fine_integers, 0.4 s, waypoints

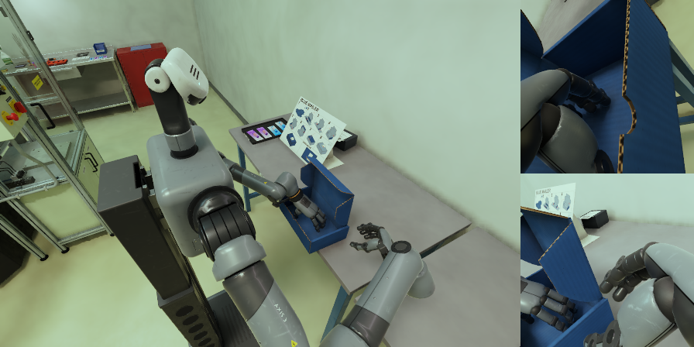R 488 -235 1051, -29 72 -63, 90 42 7, 49, tips 17 16 124, 27 80 125, 6 82 125, -16 82 121. L 458 -6 897, 16 6 -99, -46 89 -2, 96, tips 17 9 122, 29 -102 125, 6 -107 124, -18 -107 121. Base. Camera 22 -527 1737, 30 70 -64, 90 -43 -5
48847,-23507,105136,-12260,-19937,-6657,4868,1707,1557,12356,2653,7966,12465,560,8185,12463,-1574,8207,12069,45817,-625,89728,-7083,28873,297,9600,1737,901,12206,2862,-10163,12451,560,-10680,12434,-1800,-10715,12128,0,0,0

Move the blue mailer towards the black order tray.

46266,-25046,104298,-10901,-22367,-4065,4819,1708,1425,12359,2639,7918,12466,560,7885,12463,-1565,7903,12070,45727,-222,88905,-7054,28932,679,8201,1766,834,12225,2785,-9082,12675,560,-10686,12428,-1755,-10717,12130,0,1,-4
